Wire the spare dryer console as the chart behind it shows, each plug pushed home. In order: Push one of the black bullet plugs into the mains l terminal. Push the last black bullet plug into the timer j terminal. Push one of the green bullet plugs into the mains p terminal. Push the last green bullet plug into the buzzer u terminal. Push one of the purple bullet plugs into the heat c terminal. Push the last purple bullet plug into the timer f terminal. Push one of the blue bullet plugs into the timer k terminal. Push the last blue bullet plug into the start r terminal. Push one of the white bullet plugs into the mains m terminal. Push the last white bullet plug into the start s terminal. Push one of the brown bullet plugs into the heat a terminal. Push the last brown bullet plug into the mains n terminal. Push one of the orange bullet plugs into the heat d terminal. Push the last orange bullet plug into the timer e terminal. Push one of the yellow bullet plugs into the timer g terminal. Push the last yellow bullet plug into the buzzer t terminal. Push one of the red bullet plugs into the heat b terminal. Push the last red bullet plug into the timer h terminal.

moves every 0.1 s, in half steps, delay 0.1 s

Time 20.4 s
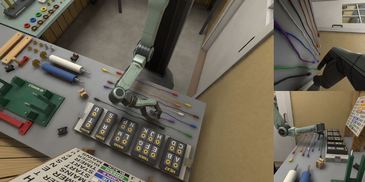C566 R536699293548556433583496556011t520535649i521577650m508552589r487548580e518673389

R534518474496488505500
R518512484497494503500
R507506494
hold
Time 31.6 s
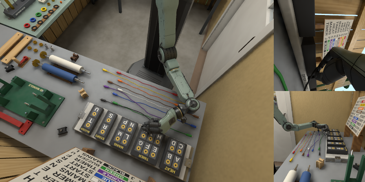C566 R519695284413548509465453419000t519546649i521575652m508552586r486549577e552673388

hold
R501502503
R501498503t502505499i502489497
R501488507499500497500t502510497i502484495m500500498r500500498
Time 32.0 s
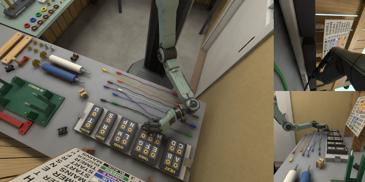C566 R520695284413548509465453419000t519545649i521575652m508552587r486549577e552673388

R500478509498500495500t502516495i503479493m500500496r500500497
R494472504496498489500t501513496i502486495r500500497
R487470499495498482500t501511496i502488496m500500496r500501497
R480472491493498473500t502510497i502490497m500500496r500501497
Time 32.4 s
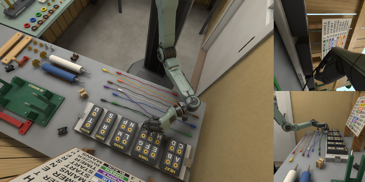C566 R519689285417556507462454420000t519545649i521572651m508552583r486549573e551674391

R473476486491498467500t502511496i502488496r500501497
R470478484490496465500t501510497i501489497m500500496r500501497
R471480482490496465500t501509497i501490497r500501497
R471482482489496466500m500501497
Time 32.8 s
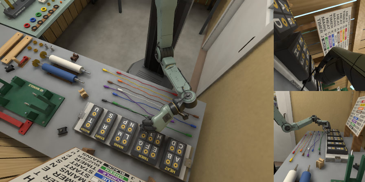C566 R514686282433574501454459421000t520544649i521572651m508552579r486550570e546674389

R470486484489496466500r500501498
R470490484490496465500
R468494483490496465500
R468496483489498466500
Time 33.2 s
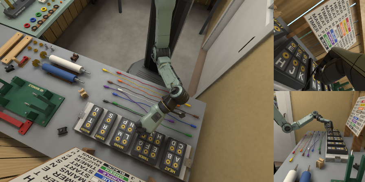C566 R508684278455589493446466423000t520544649i521572651m508553576r486552568e540674387

R470498484489498466500t501511497i502489497
R470498484490496465500t501509498i502490497
R470498484490496465500t501510497i502489497
R468498483489496466500t501511497i502488497
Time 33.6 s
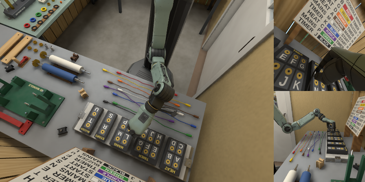C566 R503684274480597485440476424000t519544649i521572651m508553576r486552568e533672385

R468498483489496466500t501510497i501489497m500501499
R468498483490496465500t501511497i501488496
R470498484490496465500t502513496i502486495
R470498484490496465500t502514496i503485495
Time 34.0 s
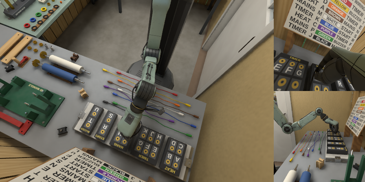C566 R496683269510597476437488423000t519544649i521572651m508554576r486552568e525671383

R468500483490496465500t502516495i503484495
R470502484489496466500t502518494i503482494
R472504485490498469500i502482494
R479510488494498475500
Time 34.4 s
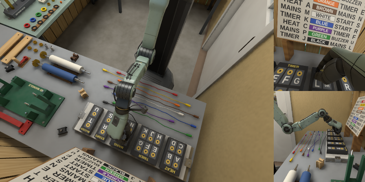C566 R491683266532590471438497422000t520545649i522572651m508554575r486552568e516668382

R485516493495498482500t502515495i502483495
R491518496495500491500t502511497i502488497
R496516498t501508498i501490497
R500508500m500500501
